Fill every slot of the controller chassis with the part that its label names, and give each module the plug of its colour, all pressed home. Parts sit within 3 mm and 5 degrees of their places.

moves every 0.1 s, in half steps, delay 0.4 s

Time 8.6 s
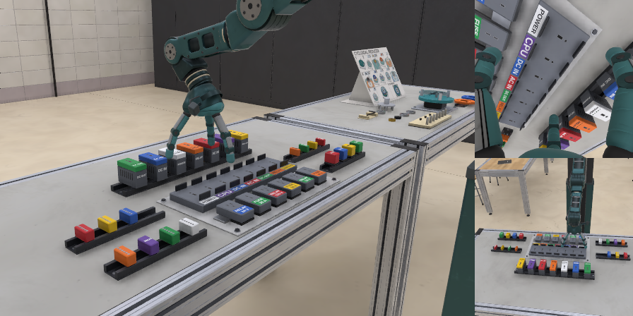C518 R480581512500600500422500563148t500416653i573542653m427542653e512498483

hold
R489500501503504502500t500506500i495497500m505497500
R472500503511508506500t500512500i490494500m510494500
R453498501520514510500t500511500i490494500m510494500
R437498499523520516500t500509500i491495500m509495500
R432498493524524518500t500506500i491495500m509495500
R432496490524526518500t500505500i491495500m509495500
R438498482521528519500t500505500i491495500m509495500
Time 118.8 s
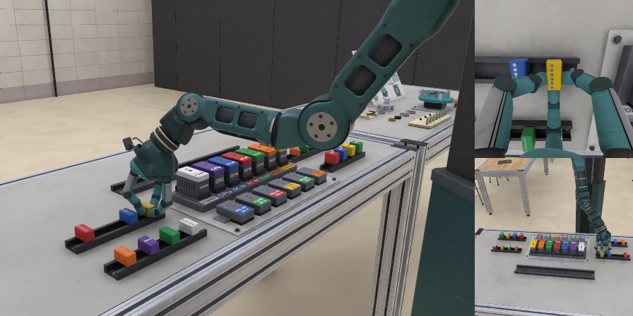C518 R454603474484598513593510536013t500483651i515509651m491505649e540547449

R549426559t500528482i465479470m527485478
R560446573500500500500t500531479i462477465m530483473
R568466581t500534475i459475459m533481468
R570478586t500535474i458474457m535480466
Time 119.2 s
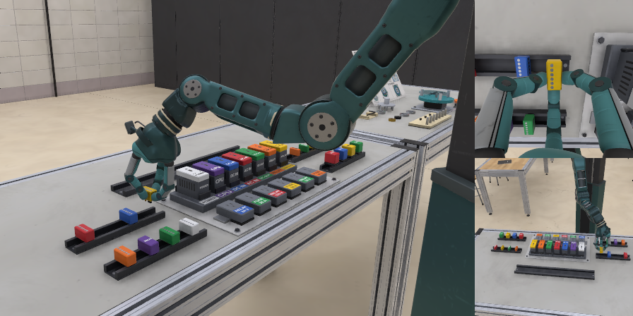C518 R457590478484598513593510536013t500483651i515509651m491505649e542547450

R572488588t500533476i460475460m533481469
R574494588502502500500t501529481i464477468m528484477
R574498590t501525484i468479473m524487481
R574498588i468479473m524487482
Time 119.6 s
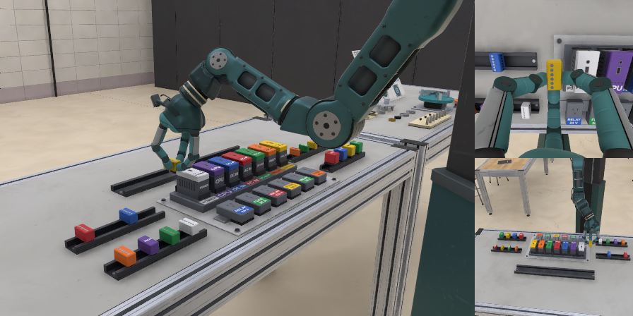C518 R470582494483598513593511536013t500484651i515509651m491505649e547548457

R572496588t501526484i468479473
R572496588t501526484i468478473
R572496590t501526484i468478473
R574498588t501526484i468478473
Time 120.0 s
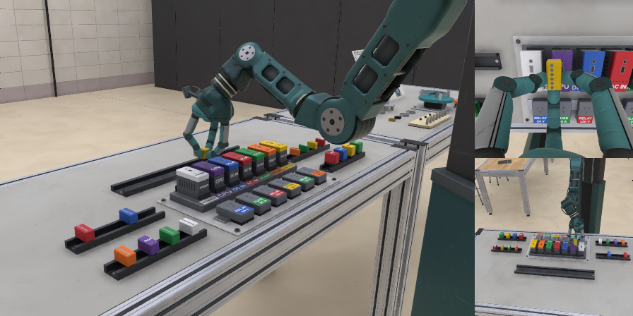C518 R483581510483598514593511535013t500483651i515509651m491505649e552548462

R574498588t501526484i468478473
R572496588t501526484i468478473m524487482
R572496588t501526484i468478473m524487482
R572498588t501526484i468478472m524487482
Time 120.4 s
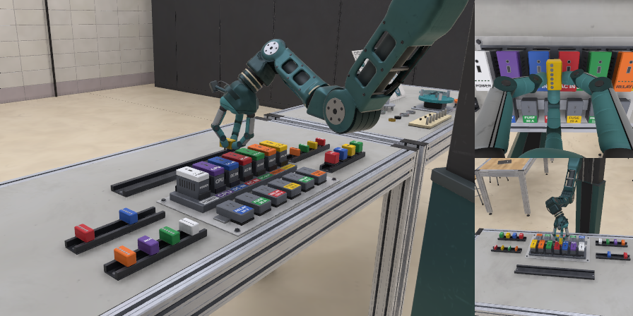C518 R501580531483598514593511535013t500483651i515509651m491505649e558545474

R572500586i468477472m524487482
R566502579t501528482i466476469m526486480
R549508559t501531479i463475464m529484476
R530514538t501534475i460473458m532482470
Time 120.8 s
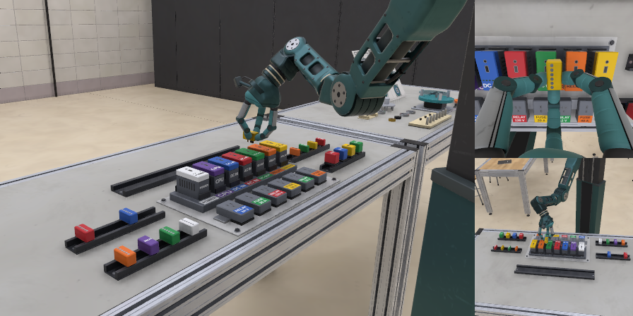C518 R514580547483598514593511535013t500483651i515509651m491505649e562540483

R513512517502500500500t501534475i460473458m532482471
Rt501529480i465476467m526485479
Rt501526484i468477472m523488484
Rt501526484i468477472m522488484
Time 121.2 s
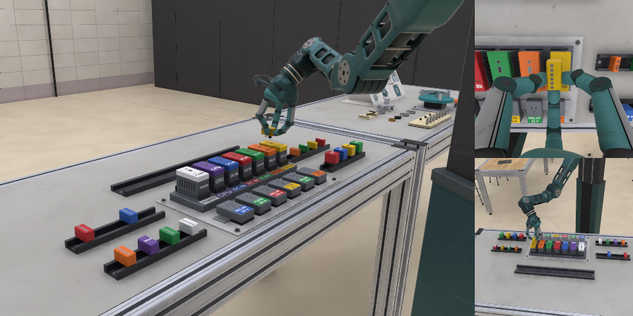C518 R526581561483598513593511535013t500484651i515509651m491505649e567531495

R500502500t501526484i468477472m523488484
R498508500500502498500t501527483i468477471
R498514500498504496500t501527483i468476471m522488484
R498516500t501527483i468476471m522488484
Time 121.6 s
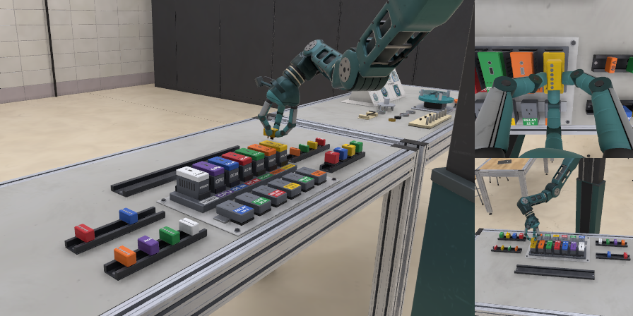C518 R527582563483598514593511536013t500484651i515509651m491505649e568529496

R498514502498502498500t501527483i467476471m522488484
R498516502496500496500t501527483i467476470m522488484
R498514502494500492500t501527483i467476470m522488484
R498514502t501530480i464475465m526486480
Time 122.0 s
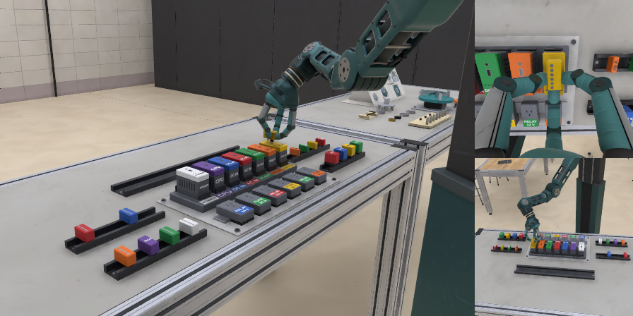C518 R527584563485598514594510534013t500484651i515509651m491505649e567529496

R498512502496500496500t501533477i461473460m530483475
Rt501536473i458472454m533482470
Rt501536473i459472454m533482470
R500514502t501535473i459472454
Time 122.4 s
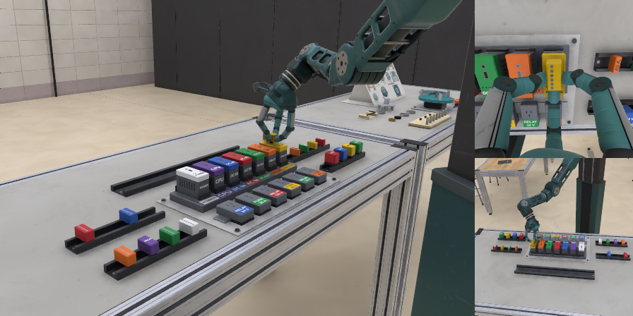C518 R526586563488599512594507533013t500484651i515509651m491505649e565525499

R498520504496500494500t501535474i459472454m532482471
R496526504492500492500t501535474i459472456m532482471
R496530506494500492500t501535474i460472456
R496534506t500534475i458476459m536479462
